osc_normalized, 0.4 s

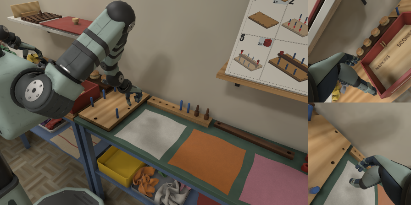R 470 -176 111, 2 0 -100, 98 -20 2, 31, tips 13 18 105, 20 60 105, 5 61 106, -8 34 56. L 361 422 208, 0 0 -100, -100 0 0, 81, tips 13 10 103, 18 -89 104, 3 -89 105, -11 -90 102. Base. Camera -165 -699 694, 69 44 -58, 55 -84 2

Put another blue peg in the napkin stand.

[0.276, -0.256, -0.003, 0.008, 0.006, -0.236, 0.24, 0.000, 0.000, 0.000, 0.000, 0.000, 0.000, 0.000, 0.000, 0.000, 0.000, 0.000, 0.000, -0.002, 0.000, 0.001, 0.000, 0.000, 0.000, -1.00, 0.000, 0.000, 0.000, 0.000, 0.000, 0.000, 0.000, 0.000, 0.000, 0.000, 0.000, 0.000, 0.000, 0.000, 0.000]
